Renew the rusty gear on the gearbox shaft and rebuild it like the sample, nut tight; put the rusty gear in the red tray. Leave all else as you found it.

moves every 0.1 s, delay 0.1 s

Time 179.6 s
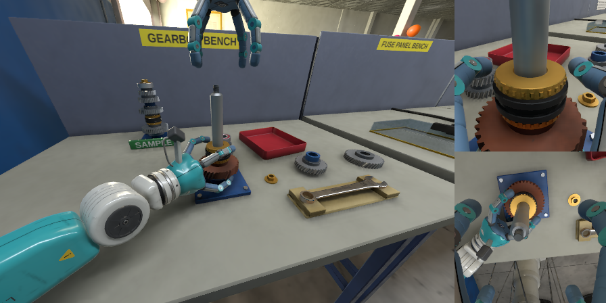C527 R495497331501600501579500439114t500436623i563500623m500563623r436500623e566457329 L492547330561505579558429460093t500553623i553500623m500447623r447500623e419540227

hold
hold
hold
L500496499t500496500i496500500m500504500r504500500
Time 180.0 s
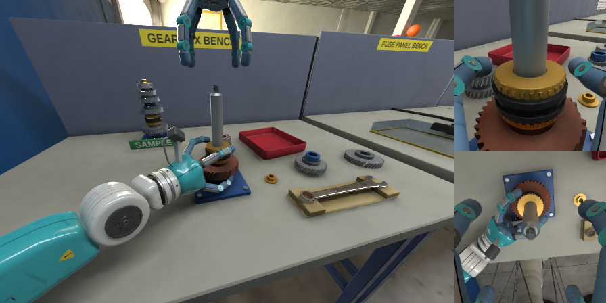C527 R493497330500600501579500439114t500436623i563500623m500563623r436500623e563456329 L492547330561505579558429459093t500553623i553500623m500447623r447500623e419540227

L500493499t500488500i485500500m500516500r515500500
L500493499t500480498i472500497m500528497r528500497
L501494500t500479497i470500495m500531495r532500495
L501493500t500507500i507500500m500498500r499500500
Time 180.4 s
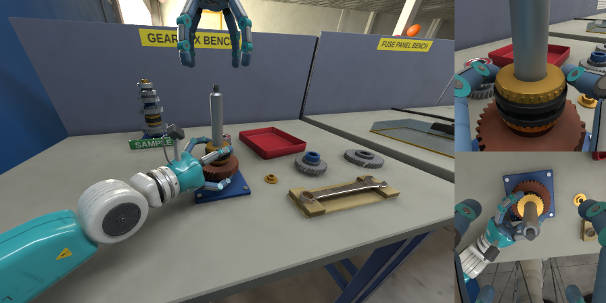C528 R493497330500600501579500439114t500436623i563500623m500563623r436500623e563456329 L491546330561506579558429460079t500544623i544500623m500451623r450500624e419540227

L500492499t500509500i510500500
L501491500t500510500i511500499m500497499r499500499
L500492500t500505500
L501492499t500499500i501500500m500503500
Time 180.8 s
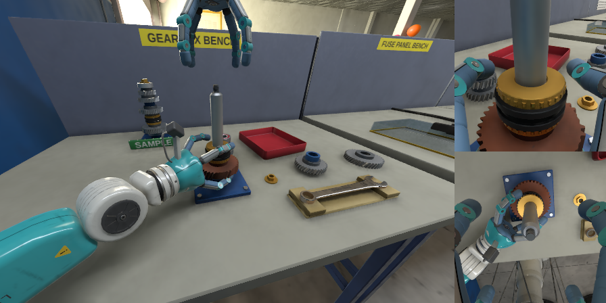C528 R493497330500600501579500439114t500436623i563500623m500563623r436500623e563456329 L492545330561506579558429460094t500553623i552500623m500445623r446500623e419540227

L501492499i498500500m500505500r505500500
L501491498m500507500r506500500
R500498498 L501490498m500508500r508500500
L501489498m500510501r509500501
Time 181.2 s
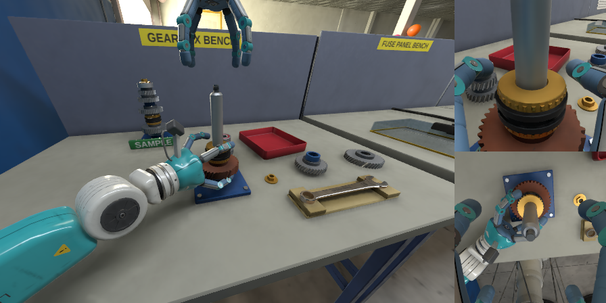C528 R493497330500600501579500439114t500436623i563500623m500563623r436500623e563456329 L492544330561506579558429460094t500551623i552500623m500443622r444500622e419541227

L500487498502501499500m500511501r510500501
L500485498503501498500m500512501r512500501
L500484498504500497500m500514501r514500501
L501482497505500497500m500515500r515500500
